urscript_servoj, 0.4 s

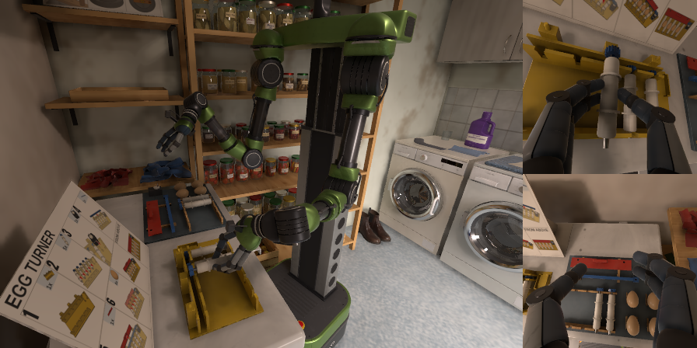R joints 23 5 138 50 -102 90, 531 -300 1108, 69 -12 -71, -17 -99 0, 65, tips 0 -42 145, 12 40 147, -12 40 147. L joints 13 6 98 67 -93 59, 600 163 923, 58 -38 -72, -30 -92 24, 16, tips 0 18 145, 12 -16 146, -12 -16 147. Torso joints 644. Base. Camera 879 625 1388, -63 -68 -37, -74 67 2
servoj([0.4084, 0.0900, 2.4119, 0.8743, -1.7855, 1.5640]) # right
rq_move(124) # right
set_thumb([0.000, -0.042, 0.145]) # right
set_index([0.012, 0.040, 0.147]) # right
set_middle([-0.012, 0.040, 0.147]) # right
servoj([0.2220, 0.1076, 1.7191, 1.1627, -1.6165, 1.0383]) # left
rq_move(222) # left
set_thumb([0.000, 0.018, 0.145]) # left
set_index([0.012, -0.016, 0.146]) # left
set_middle([-0.012, -0.016, 0.147]) # left
set_torso([0.644])
set_base([0.000, 0.000, 0.0000])

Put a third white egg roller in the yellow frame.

rq_move(123) # right
set_thumb([0.000, -0.042, 0.146]) # right
servoj([0.2243, 0.0698, 1.7111, 1.1817, -1.5544, 0.9663]) # left
rq_move(251) # left
set_thumb([0.000, 0.002, 0.138]) # left
set_index([0.012, -0.005, 0.142]) # left
set_middle([-0.012, -0.003, 0.142]) # left
set_base([0.000, 0.000, 0.0002])
